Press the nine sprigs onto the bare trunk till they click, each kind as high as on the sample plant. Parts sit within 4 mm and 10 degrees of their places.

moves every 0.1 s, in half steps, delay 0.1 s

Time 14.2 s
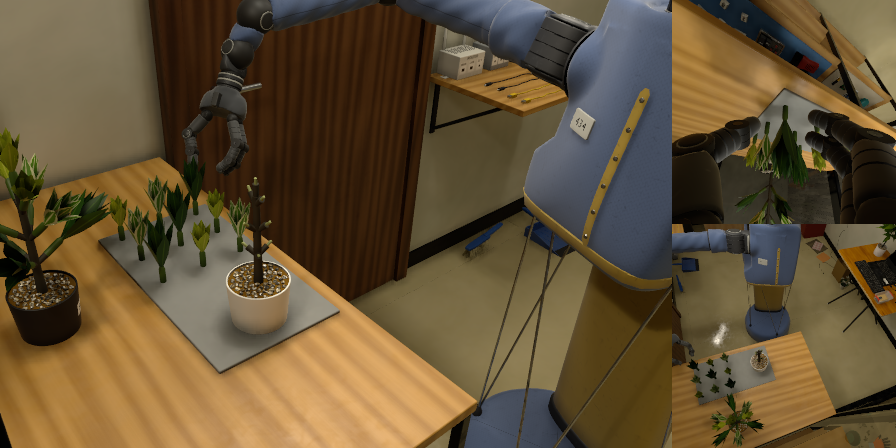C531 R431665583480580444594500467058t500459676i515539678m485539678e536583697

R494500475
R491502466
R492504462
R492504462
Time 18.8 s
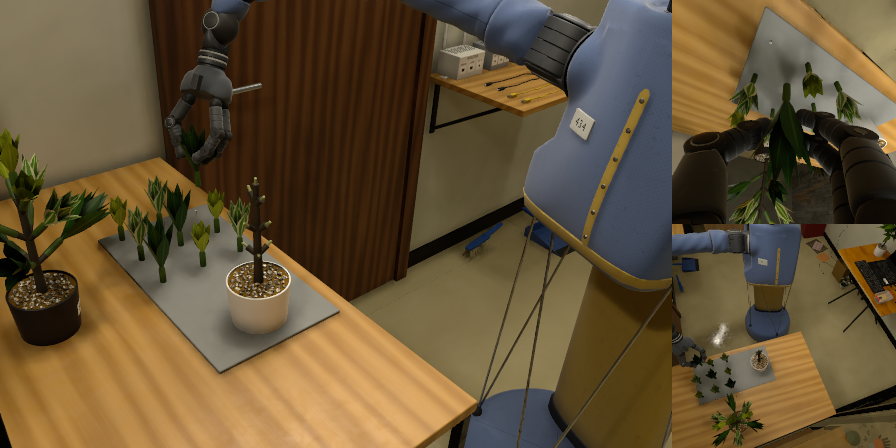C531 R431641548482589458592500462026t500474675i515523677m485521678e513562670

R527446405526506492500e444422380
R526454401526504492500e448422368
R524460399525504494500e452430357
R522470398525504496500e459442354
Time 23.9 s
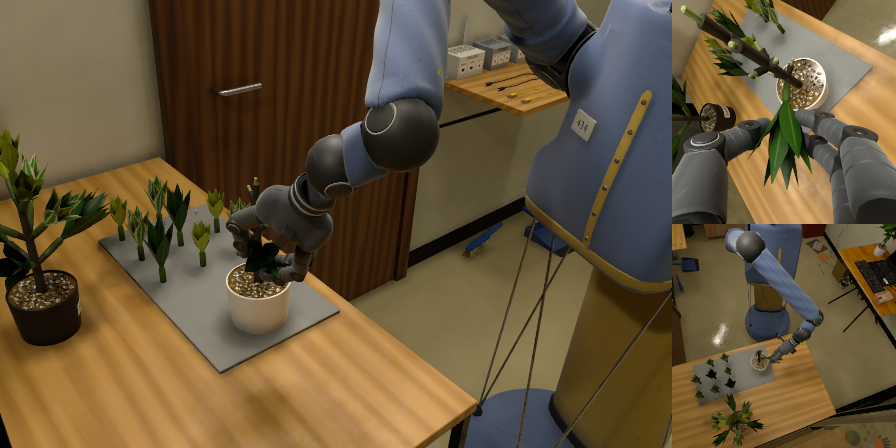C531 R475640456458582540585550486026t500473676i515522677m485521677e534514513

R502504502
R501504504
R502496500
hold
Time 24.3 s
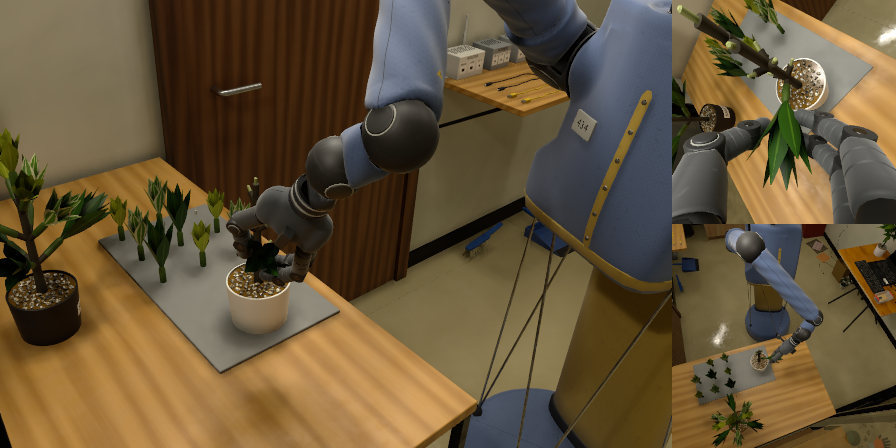C531 R475641457458582540585550486025t500473676i515522677m485520677e534514513

Rt500523492i500482494m500484494
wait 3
R502496500t500519493i500485495m500487495
R504496501t500507498i500494498m500495498
Rt500499500i500501500m500501500
Rt500498500i500502500m500502500
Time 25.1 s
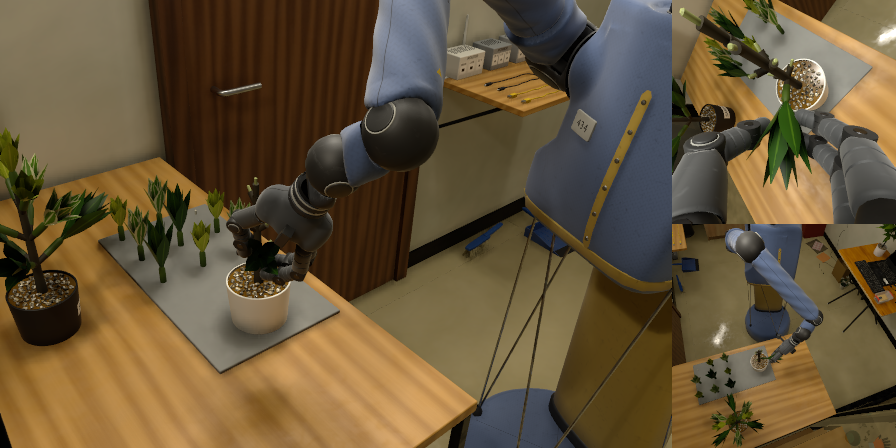C531 R475640457458582540585550486031t500470677i515524677m485523677e534514513

Rt500497500i500503500m500503500
Rt500497500i500504500m500504500
Rt500492500i500509500m500511500
Rt500495500
hold
R504494501i500503501m500503501
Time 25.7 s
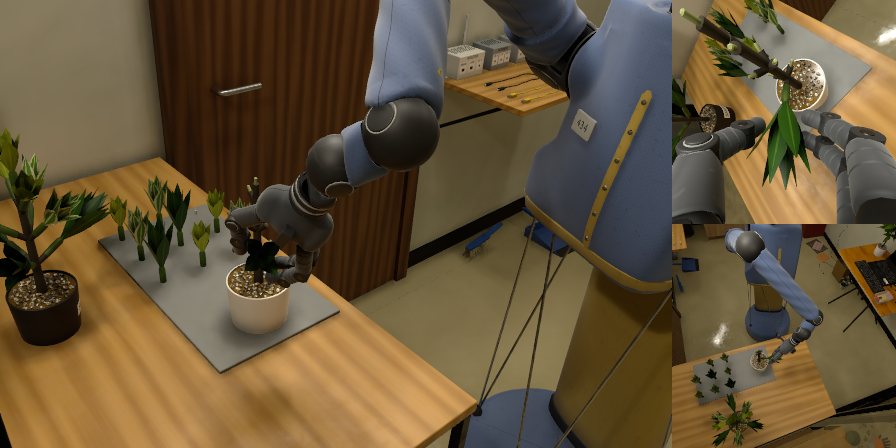C531 R475640457458582540585550486046t500464677i515532677m485532677e534514513

R515486510498500502500
R529478521496502501500t500496500i500505500m500505500
R549476534489508506500t500495500i500506500m500506500e504462541
R566484543482514511500i500505500e518444550
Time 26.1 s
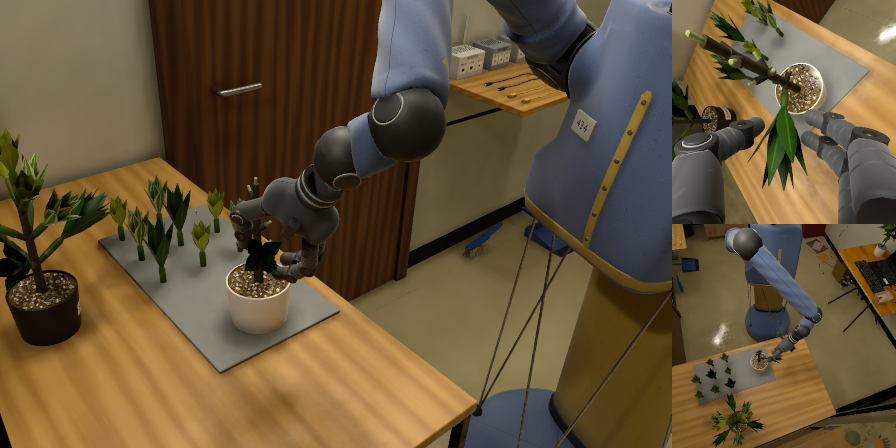C531 R481637461457582537583552481054t500461677i515537678m485537678e534507520

R565492551476516512500e506450562
R556500556474518512500e482466576
R537510563472518512500e464482587
R520518568470518509500e443504600
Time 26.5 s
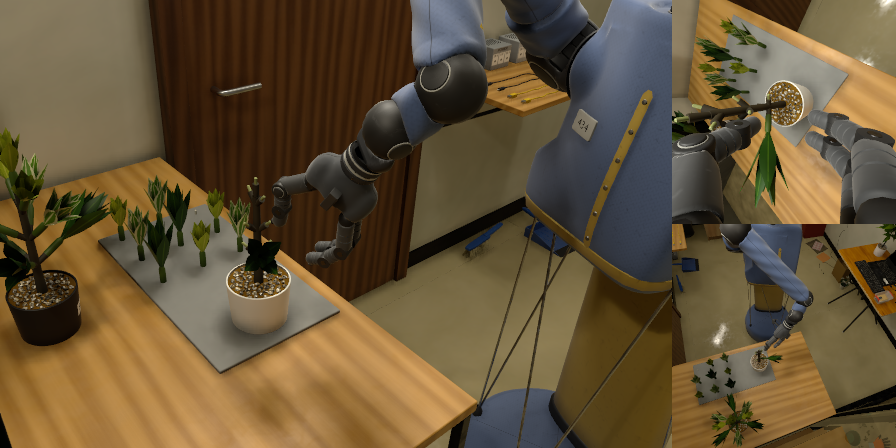C531 R492637471453584528575555463058t500459677i515539678m485539678e533498536

R502522575470518507500e434516609
R487526579470518507500e440516610
R479530580471516505500e446518611
R475532579471516503500e449524615
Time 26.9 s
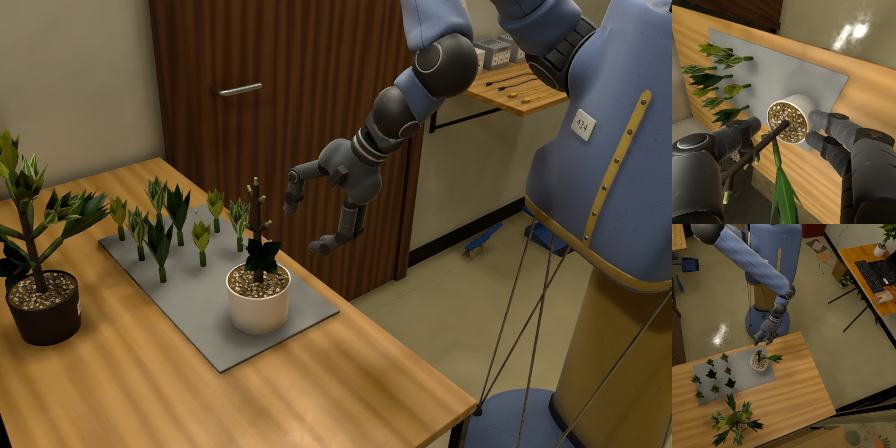C531 R491643488450585514565548442058t500459677i515539678m485539678e520501560

R471532580471516503500
R467534582473516504500
R467534580473518502500e459544629
R467534580471518502500e466548634
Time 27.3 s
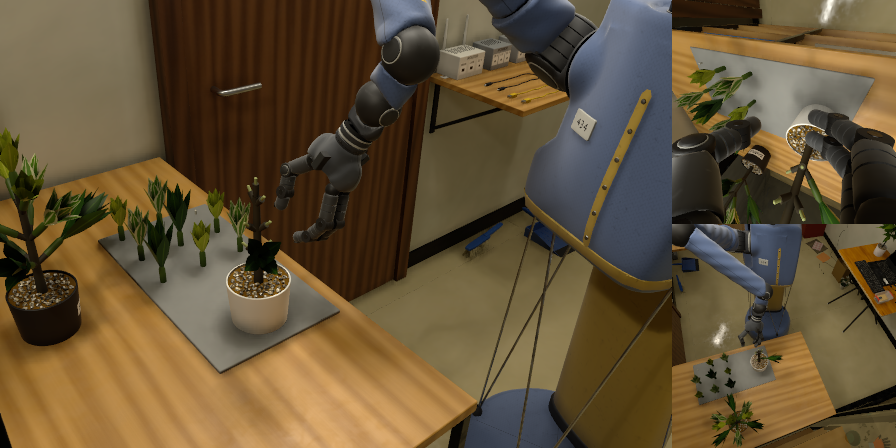C531 R482652508449586501554533423058t500459677i515539678m485539678e511508588

R469534580471516503500e471556641
R469534578471516503500e479564646
R468534574471518502500e487570646
R469532568474518500500
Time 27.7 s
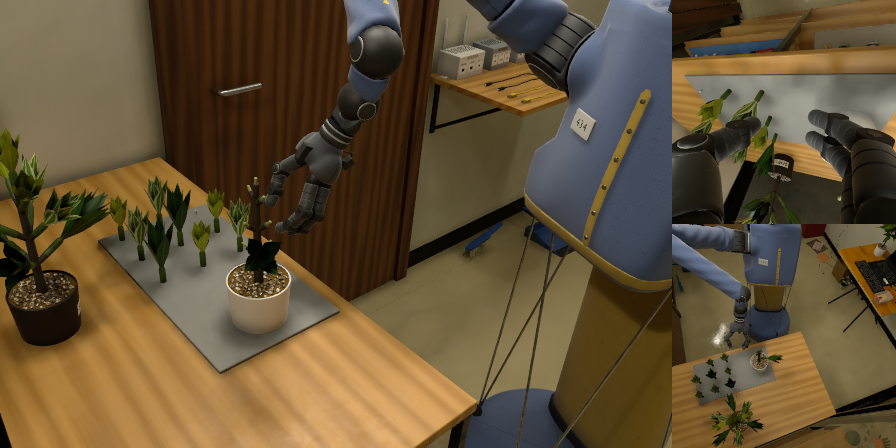C531 R476659523447584490544517412058t500459677i515539678m485539678e507521618

R471526552478514500500e493588631
R474520538481512503500e494596616
R478514523486510502500e496580587
R484508510491506503500e497558556
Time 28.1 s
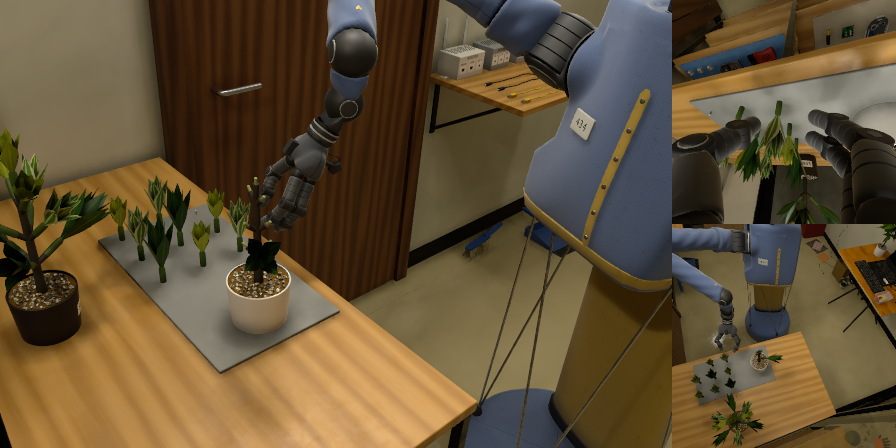C531 R469665534445582482534502406058t500459677i515539678m485539678e505538642

R492500501496502501500
hold
hold
R504498501
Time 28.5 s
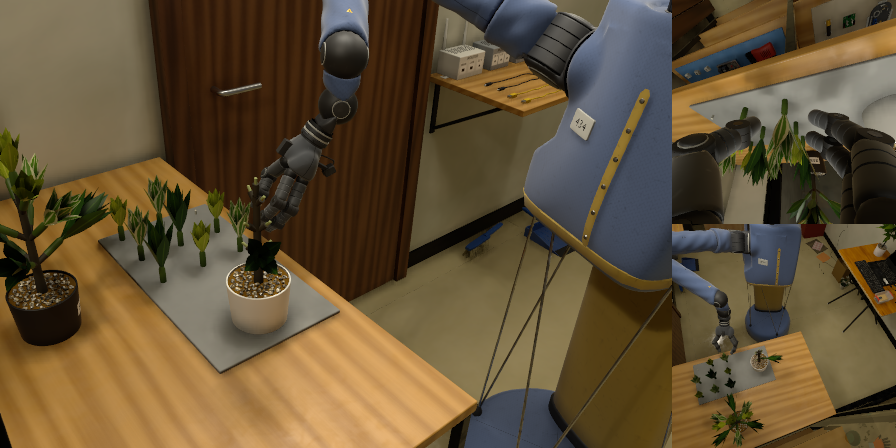C531 R467666535445581480533500405058t500459677i515539678m485539678e505541645

R502498500
R493500495e496518510
R481502491e491534507
R475502490e490544515
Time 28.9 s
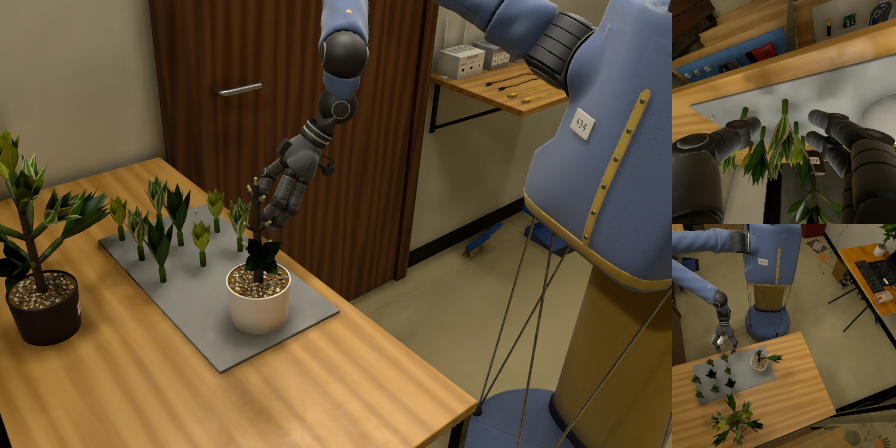C531 R465667534445581481533500406058t500459677i515539678m485539678e504544645

R471500489500502502500t500504500i500496500m500496500e487552516
R473502490t500505500i500495500m500495500e487556516
R475502490t500505500i500495500m500495500e490552515
R481500491t500505500i500495500m500495500e492536509
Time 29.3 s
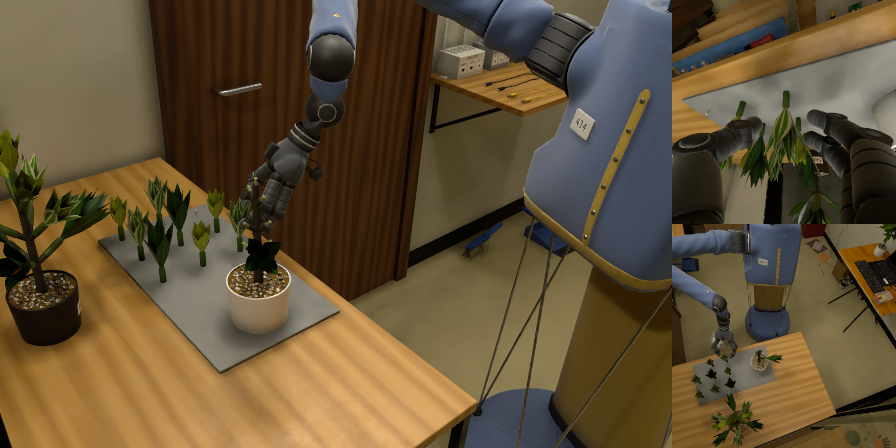C531 R458668532444581481532500405049t500464677i515535678m485535678e502554647

R485500494t500505500i500495500m500495500
R493498495t500506499i500496499m500496499
Rt500502500i500498500m500498500
Rt500507498i500495499m500495499
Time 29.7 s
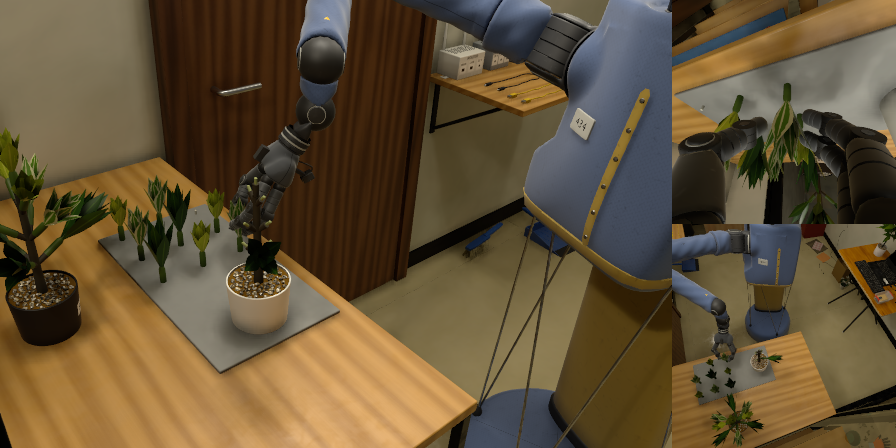C531 R455668531444581481532500405039t500469676i515531678m485531678e501556647

Rt500502500i500498500m500498500
Rt500504500i500496500m500496500
Ri500496501m500496501
Rt500503501m500500501
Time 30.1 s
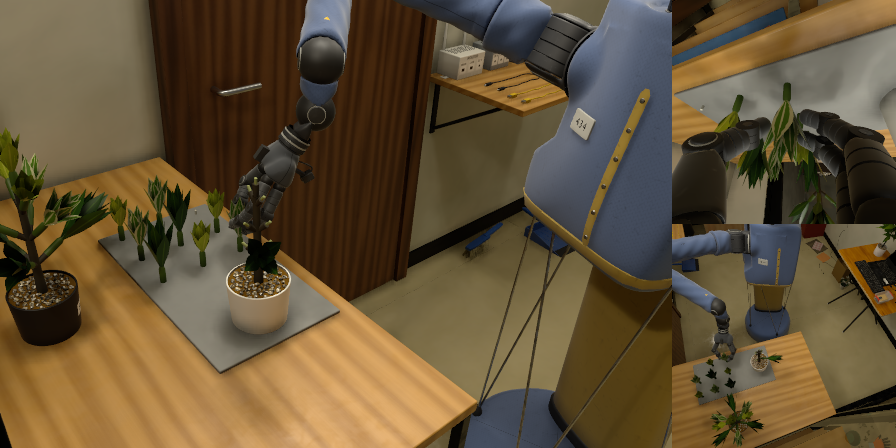C531 R455668531444581481532500405032t500473676i515527678m485528678e501556647

Rt500498500i500495500m500501500
Rt500501499i500498499m500497499
Rt500511496i500492497m500490497
Rt500519494i500488496m500485496
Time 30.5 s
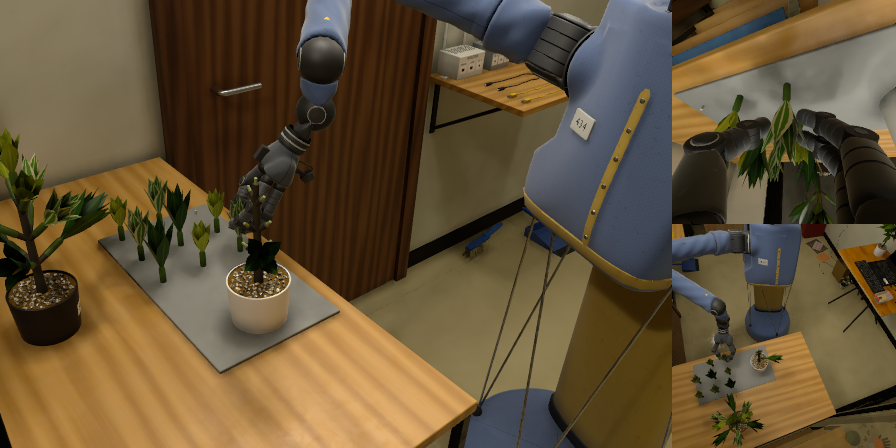C531 R456668531444581481532500405031t500473676i515524678m485527678e501556647

Rt500515496i500490497m500489497
Rt500515495i500488496m500486496
hold
Rt500515495i500486496m500485496
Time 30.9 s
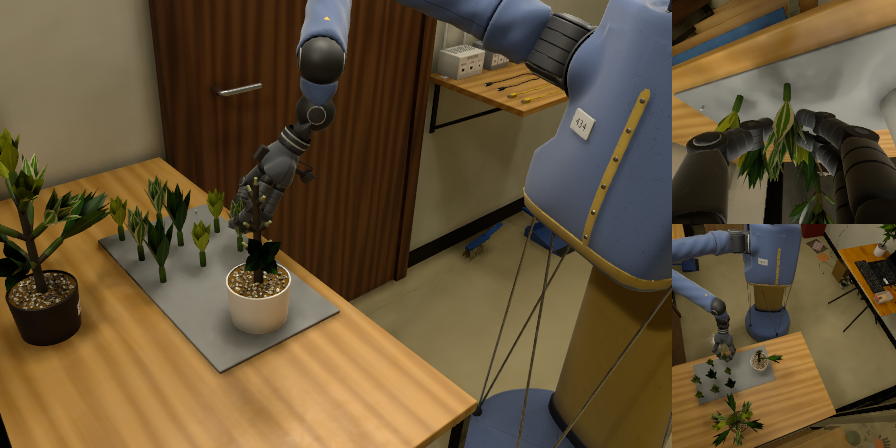C531 R455668531444581481532500405025t500477675i515523677m485525678e501556647

hold
R502492498t500516494i500486496m500485495
R504486499t500517494m500484495
R504476499t500518493i500485494m500483494
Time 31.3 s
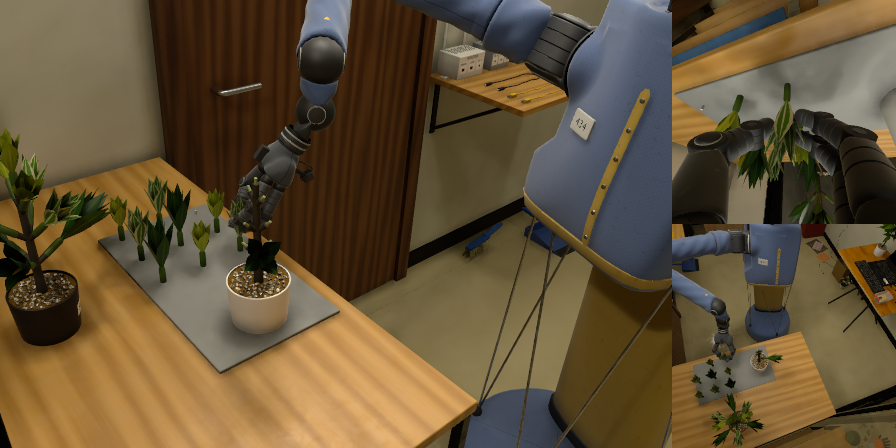C531 R456667531444581481532500405023t500478675i515522678m485524678e501555647

R502468498t500519492i500483494m500482494
R501460494502498498500t500520492
R498450486503498494500t500521492e508470491
R495438471506498489500t500521491m500480493
